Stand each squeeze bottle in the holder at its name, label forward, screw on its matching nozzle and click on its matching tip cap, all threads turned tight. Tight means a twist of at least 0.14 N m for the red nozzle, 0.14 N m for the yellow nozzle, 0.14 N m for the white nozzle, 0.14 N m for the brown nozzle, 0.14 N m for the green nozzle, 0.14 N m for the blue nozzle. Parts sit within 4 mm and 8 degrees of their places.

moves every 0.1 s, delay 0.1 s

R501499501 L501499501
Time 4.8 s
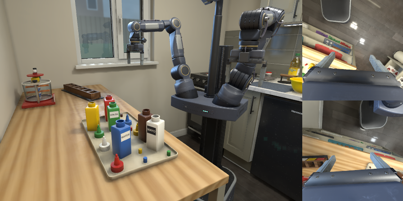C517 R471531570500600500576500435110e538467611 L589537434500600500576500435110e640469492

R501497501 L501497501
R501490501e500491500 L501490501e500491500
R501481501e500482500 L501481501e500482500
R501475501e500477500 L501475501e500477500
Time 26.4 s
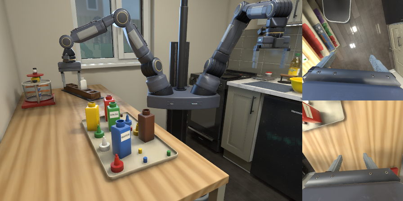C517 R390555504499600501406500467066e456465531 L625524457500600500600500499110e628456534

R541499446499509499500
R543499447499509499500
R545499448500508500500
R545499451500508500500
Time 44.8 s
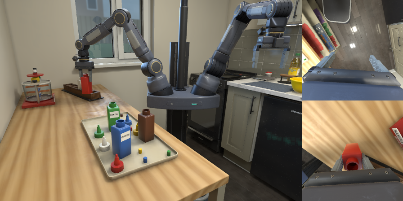C517 R390559559500600499402500520052e456463543 L625524457500600500600500499110e628456534

R502495549500528500500
R502498541500523500500
R501500532500518500500
R501505520501512500500
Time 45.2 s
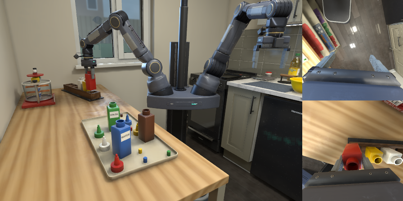C517 R391557581500600500420500560052e451466544 L625524457500600500600500499110e628456534

R501507510
R501505503500501501500
hold
hold
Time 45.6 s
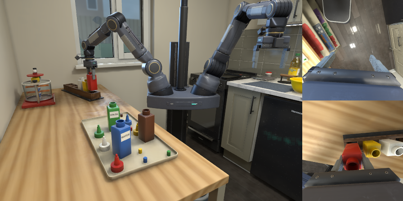C517 R391559587500600500427500569052e448468544 L625524457500600500600500499110e628456534

hold
R501505500
R501510500500500499500
R501516501
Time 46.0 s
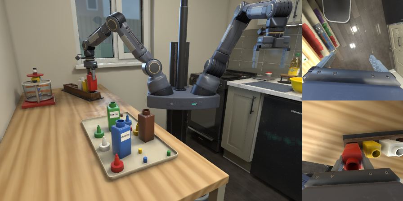C517 R391560587499600500427500569052e448468544 L625524457500600500600500499110e628456534

R501519501
R501523501
R501525500
R500521500
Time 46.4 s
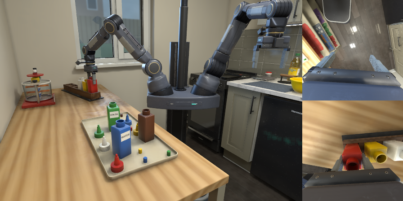C517 R391569587501600500427500569052e444471544 L625524457500600500600500499110e628456534

R501513501
R501505501
hold
hold
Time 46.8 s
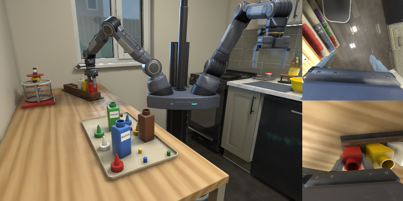C517 R391574587501600500427500569052e441474543 L625524457500600500600500499110e628456534

R500500500500500501514
hold
hold
hold
R501499501
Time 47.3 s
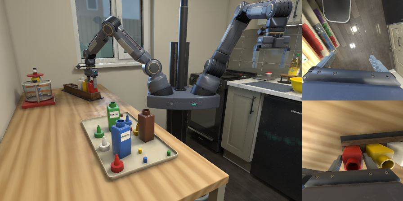C517 R391575586500600500427500569066e441474543 L625524457500600500600500499110e628456534

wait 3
R501493501
R501484500
R500470500
R500459497
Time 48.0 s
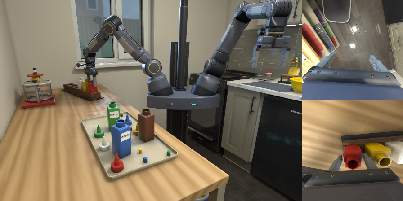C517 R391572586500600500427500569066e442473543 L625524457500600500600500499110e628456534

R500461486500497500500
R499470471500494499500
R497484454500491499500e520486499
R495493440500488500500
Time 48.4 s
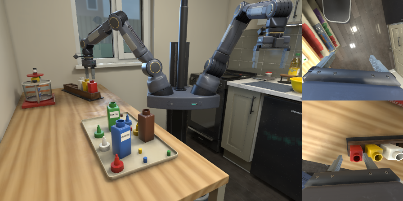C517 R390556578500600500424500565066e451466543 L625524457500600500600500499110e628456534

R495498433499487500500
R496499430499486500500
R497498432500486500500
R499498430500486500500
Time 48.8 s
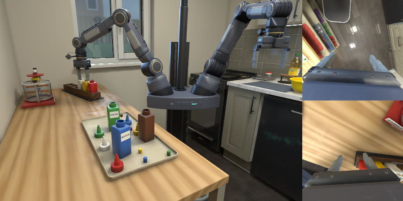C517 R388556555500600500414500552066e456462541 L625524457500600500600500499110e628456534

R502498431500486500500
R505499430499485500500
R509499432499485500500
R512499434500485500500
